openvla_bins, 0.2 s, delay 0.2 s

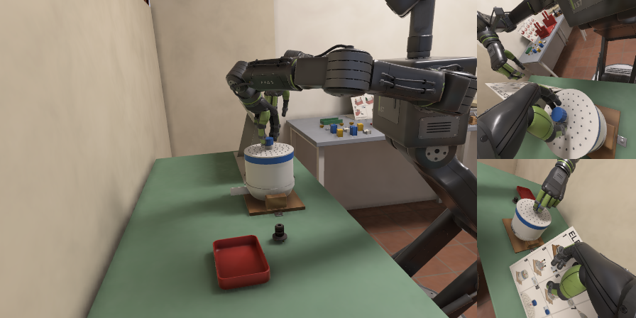R 155 -169 1219, 7 95 30, -75 25 -61, 32, tips 15 23 124, 24 70 126, 6 71 125, -10 41 66, -21 39 59. L 92 -62 988, 6 95 30, -57 28 -77, 37, tips 15 -20 124, 24 -73 125, 6 -73 125, -10 -40 61, -21 -39 55. Base. Camera 457, -7 -95 -31

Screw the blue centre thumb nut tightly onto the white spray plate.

128 128 128 128 128 128 86 128 128 128 128 128 128 128 128 128 128 128 128 128 128 128 128 127 128 122 57 105 98 128 128 128 128 128 128 128 128 128 128 128 129 128 128 130 128 128 128
